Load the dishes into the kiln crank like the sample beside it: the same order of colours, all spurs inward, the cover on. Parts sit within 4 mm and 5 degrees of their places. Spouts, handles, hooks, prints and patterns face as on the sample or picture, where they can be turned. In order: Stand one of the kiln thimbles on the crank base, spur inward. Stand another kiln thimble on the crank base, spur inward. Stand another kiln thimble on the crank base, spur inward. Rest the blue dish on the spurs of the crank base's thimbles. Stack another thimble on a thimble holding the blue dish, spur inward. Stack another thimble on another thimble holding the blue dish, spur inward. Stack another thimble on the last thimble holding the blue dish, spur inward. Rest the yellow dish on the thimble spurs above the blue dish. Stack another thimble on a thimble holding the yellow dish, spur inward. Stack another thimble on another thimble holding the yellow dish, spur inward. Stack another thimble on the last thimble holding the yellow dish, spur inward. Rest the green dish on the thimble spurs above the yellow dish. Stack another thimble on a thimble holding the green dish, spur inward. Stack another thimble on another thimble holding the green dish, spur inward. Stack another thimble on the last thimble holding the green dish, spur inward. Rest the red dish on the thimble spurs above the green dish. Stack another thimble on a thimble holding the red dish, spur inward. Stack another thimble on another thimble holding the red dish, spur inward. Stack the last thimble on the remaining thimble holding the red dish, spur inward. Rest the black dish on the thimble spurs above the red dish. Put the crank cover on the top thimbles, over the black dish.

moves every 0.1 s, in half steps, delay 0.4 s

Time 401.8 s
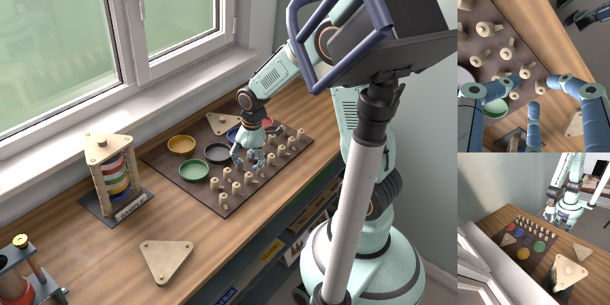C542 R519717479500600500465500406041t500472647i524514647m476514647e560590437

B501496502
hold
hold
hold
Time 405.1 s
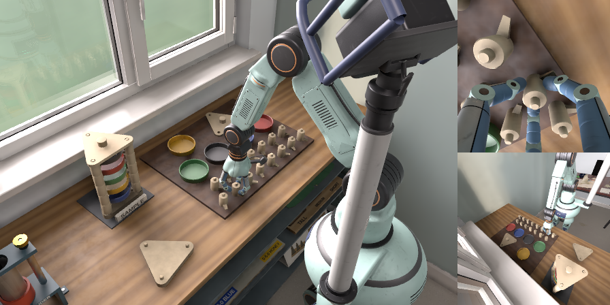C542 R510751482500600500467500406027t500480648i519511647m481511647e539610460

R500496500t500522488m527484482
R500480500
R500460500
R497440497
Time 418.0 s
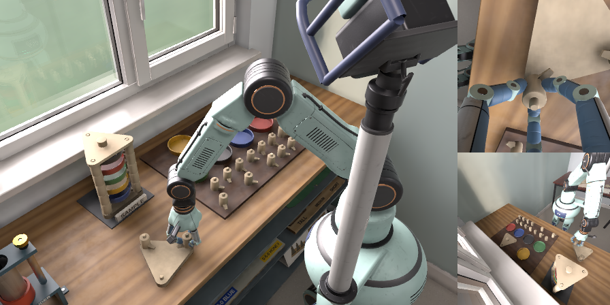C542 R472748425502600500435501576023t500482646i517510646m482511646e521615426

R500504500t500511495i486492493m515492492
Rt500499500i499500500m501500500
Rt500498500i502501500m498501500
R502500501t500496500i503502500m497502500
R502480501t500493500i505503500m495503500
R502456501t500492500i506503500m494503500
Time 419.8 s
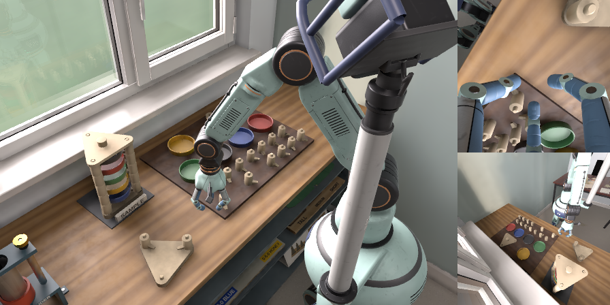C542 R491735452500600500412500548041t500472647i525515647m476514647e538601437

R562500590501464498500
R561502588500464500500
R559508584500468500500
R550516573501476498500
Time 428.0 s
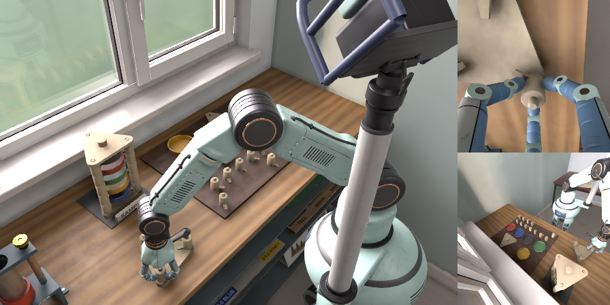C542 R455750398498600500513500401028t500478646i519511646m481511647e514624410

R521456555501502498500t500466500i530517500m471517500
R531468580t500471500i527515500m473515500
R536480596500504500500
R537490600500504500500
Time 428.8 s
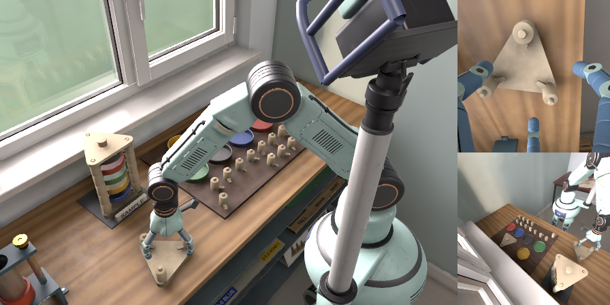C542 R461735415498600500511500401118t500432647i557533647m442533647e523611420

R538498602
R537500600501504498500
R539500601
R539498601503504500500
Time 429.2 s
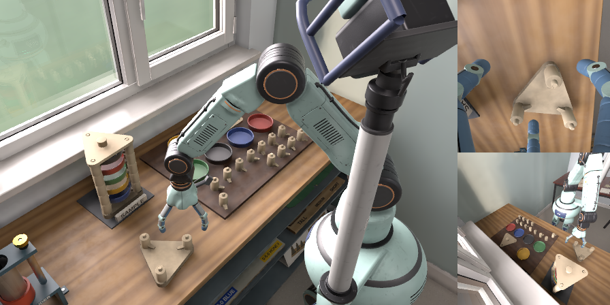C542 R470735437498600500508500400123t500430647i560534647m440534647e528607431

R537498600503504500500
R537498600501504498500
R538500602501504498500
R537500600501504498500
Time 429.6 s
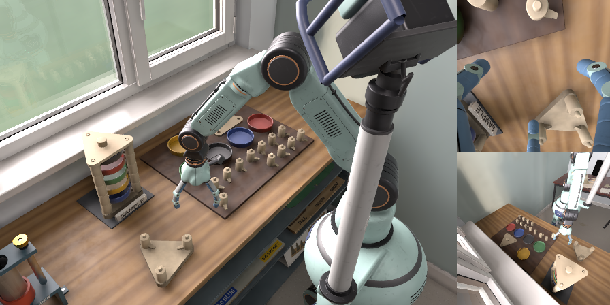C542 R478735460499600500506500400123t500430647i560534647m440534647e533606442

R537498600501504498500
R539498601501504498500
R537500600
R537500600500504500500
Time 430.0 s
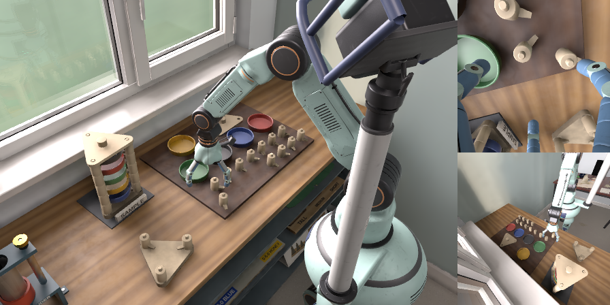C542 R487734482499600500502500400123t500430647i560534647m440534647e537607453

R539500604
R539498601503504500500
R539500601503504500500
R537500600501504498500
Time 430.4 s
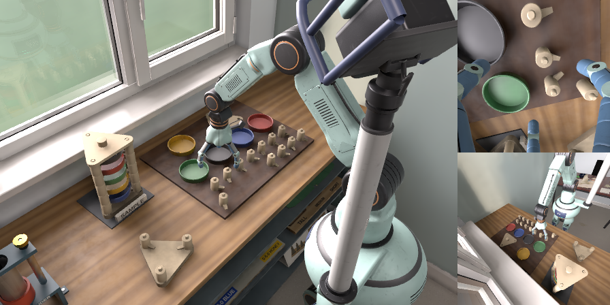C542 R495734504499600500500500400123t500430647i560534647m440534647e541610463

R539500601501504498500
R537502600501504498500
R536508593
R532516584503502500500
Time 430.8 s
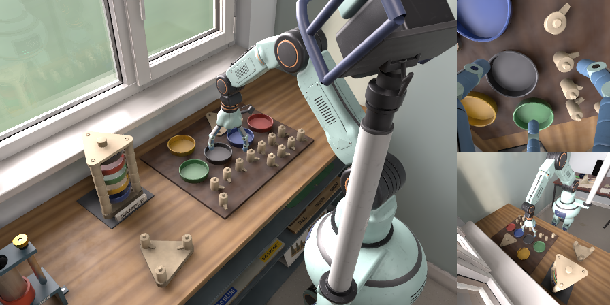C542 R504734526499600500497500400123t500430647i560534647m440534647e546615474

R522522560503502500500
R512524532
R504516514
hold
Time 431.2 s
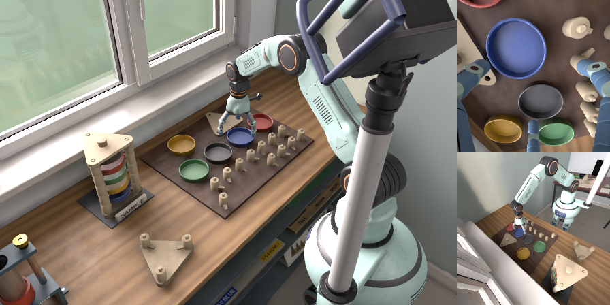C542 R512734548500600500495500400123t500430647i560534647m440534647e549625486

R500500500
hold
R500502500
R498518499
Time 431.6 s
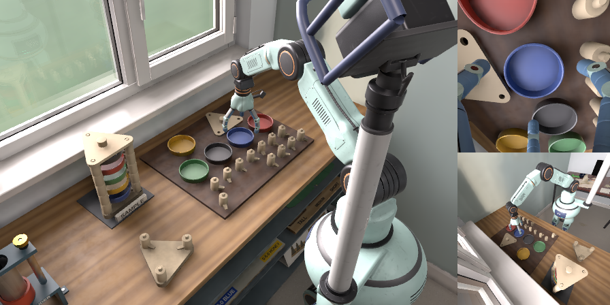C542 R515739557500600500494500400123t500430647i560534647m440534647e550632491

R498536496499502502500
R498554496
R498562499t500507500i496498500m503498500
R500552500
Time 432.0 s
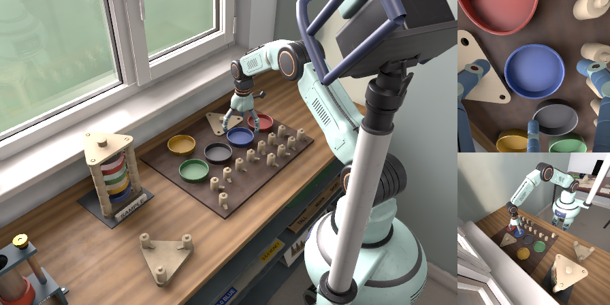C542 R515739557500600501494501400123t500430647i560534647m440534647e550632491

R500536500500500500500m504498500
R500516500i496498500m504498500
Ri496498500
R500500500t500501500i496498500m504498500
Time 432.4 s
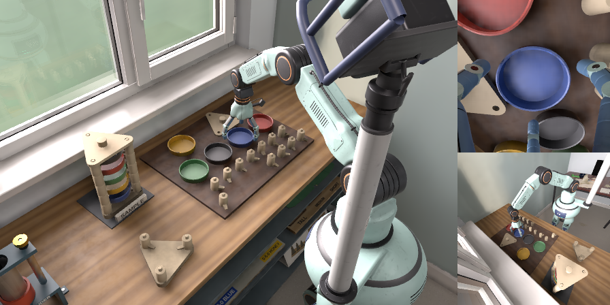C542 R515750556500600500493500400121t500432647i559534647m440534647e549638493

Rt500502500i496498500m504498500
Rt500503500i496498500m504498500
Rt500503500i496498500m504498500
Rt500501500i498499500m502499500
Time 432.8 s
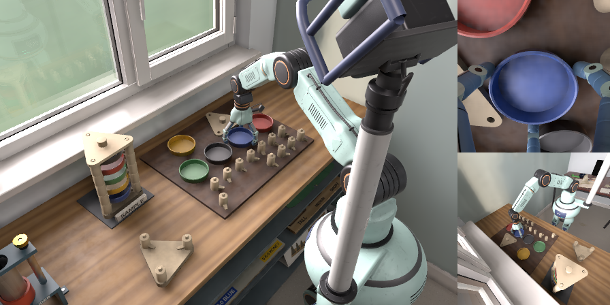C542 R515754556500600500493500400110t500437647i554531647m445531647e548641495

Rt500504500i493496500m507496500
Rt500509500i488493500m512493500
Rt500510500i486492500m514492500
R500496500
R500480500i487492500
R498460499
R497438495
R493428483
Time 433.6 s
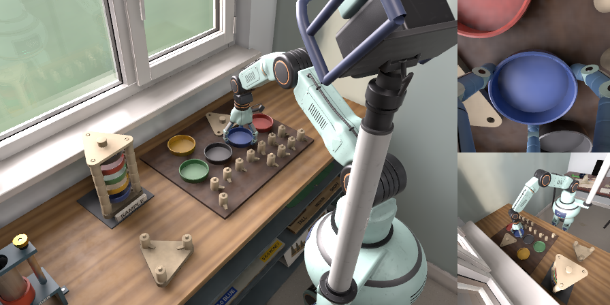C542 R515755556500600500493500400102t500440647i550529647m449529647e548641495

R483432461
R475448438
R467466420
R460480409498498499500
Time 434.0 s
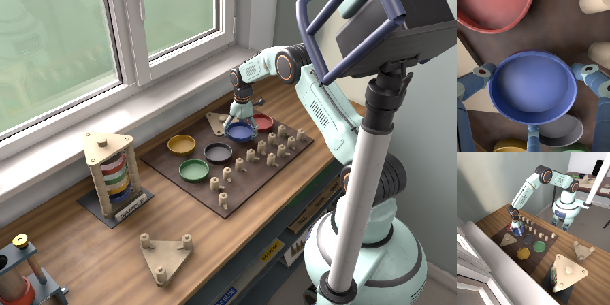C542 R514744555499600500493500400102t500440647i550529647m449529647e549636492

R459492405
R457498401
R458500402499498502500
R459498405
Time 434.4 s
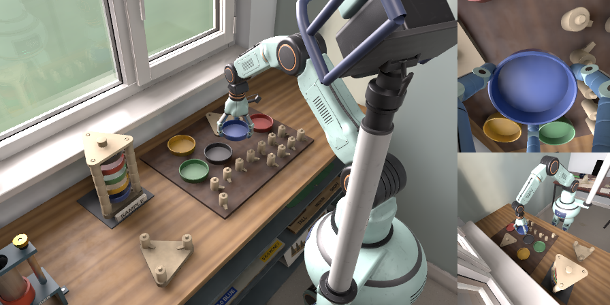C542 R508735541500600500493500400102t500440647i550529647m449529647e548623483

R460498403
R458500402
R457498404500498500500
R459498405
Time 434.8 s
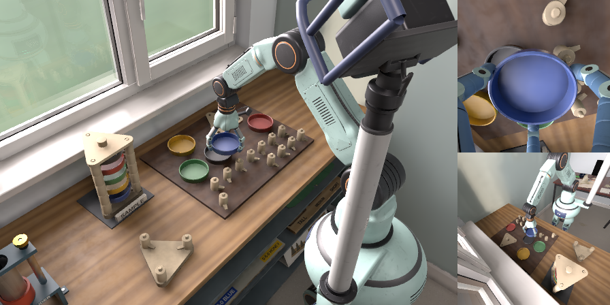C542 R499734519500600500494500400102t500440647i550529647m449529647e544615472

R458498402
R458500402
R460500403497498500500
R458498402
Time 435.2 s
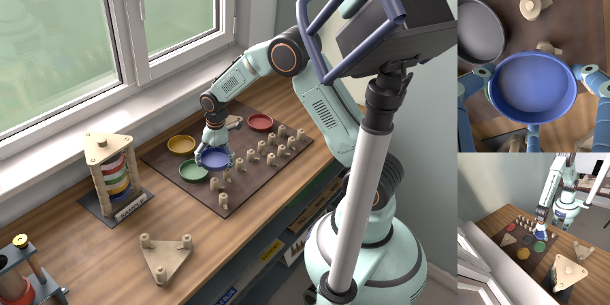C542 R490734498500600501495501400102t500440647i550529647m449529647e539610462

R458498402
R458500402
R458500402500498500500
R457500404
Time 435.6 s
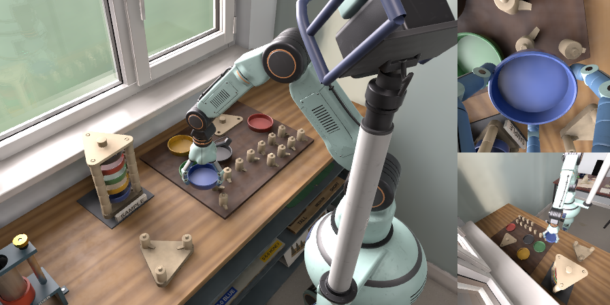C542 R481734477500600500496500400102t500440647i550529647m449529647e535608451

R459500405
R460498403
R460500403499498502500
R460500403
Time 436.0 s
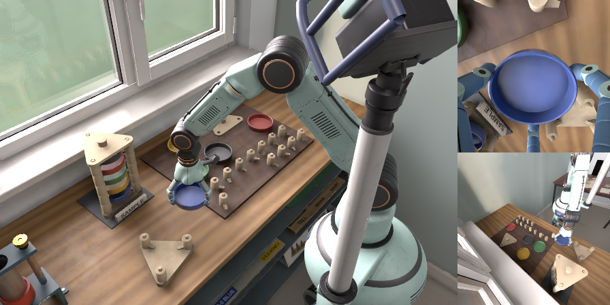C542 R472734455500600501497501400102t500440647i550529647m449529647e530608441

R462504410
R465508419
R472512438
R485514463
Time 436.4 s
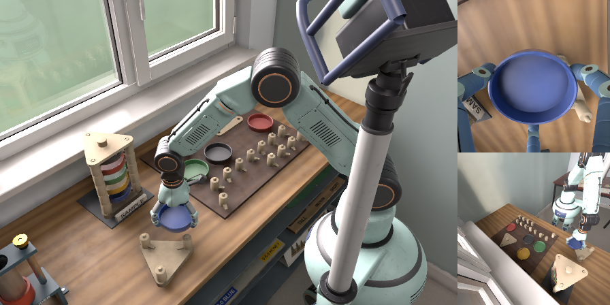C542 R462734433500600501497501400102t500440647i550529647m449529647e525610430

R493508483
R498502496
hold
hold
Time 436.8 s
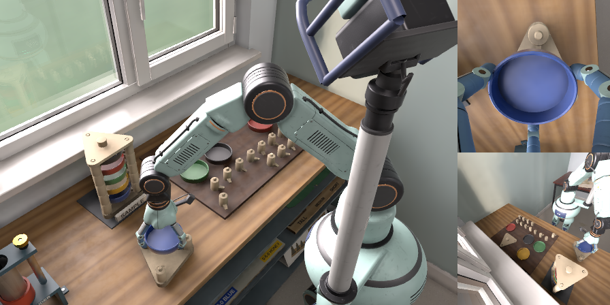C542 R456736418500600501497501400102t500440647i550529647m449529647e520615421

R502514501
R503528500
R501538498
R500540500
R500534500
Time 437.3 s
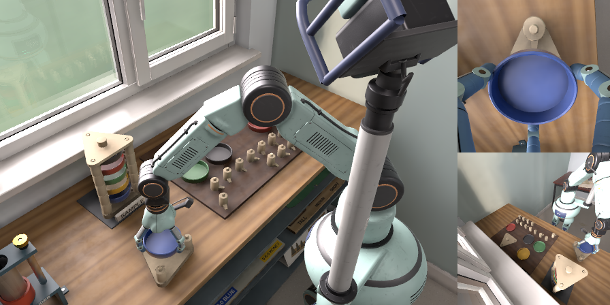C542 R455737416500600501498501400102t500440647i550529647m449529647e519616420

R500524500
R500518500
R500514500
R500508500
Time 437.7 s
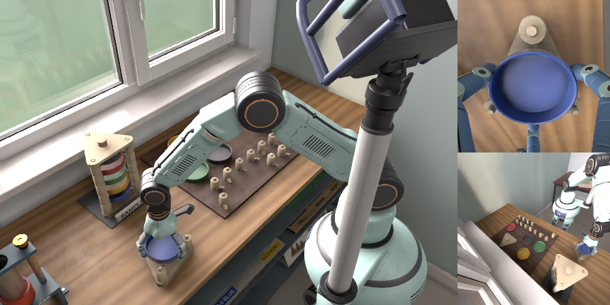C542 R456744416500600501498501400102t500440647i550529647m449529647e516620420

hold
hold
Rt500507500i491494500m510495500
Rt500502500i497498500m503498500
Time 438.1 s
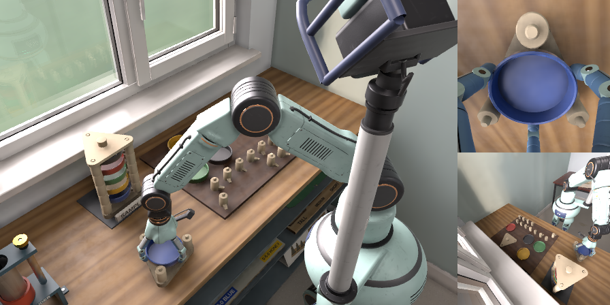C542 R455749416500600501497501400102t500440647i550529647m449529647e514623420

Rt500499500i501501500m499501500
Rt500497500i503502500m497502500
Rt500495500i504502500m496502500
Rt500491500i509505500m491505500
Rt500494500i507504500m493504500
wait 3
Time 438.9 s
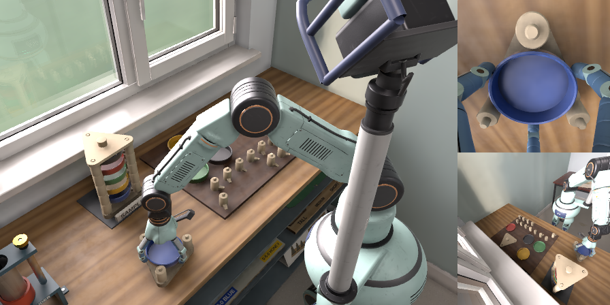C542 R455749416500600501497501400109t500436646i553531647m446531647e514623420

R500498500
R500482500
R502462501
R505450510
R510446522t500507500i495497500m505498500
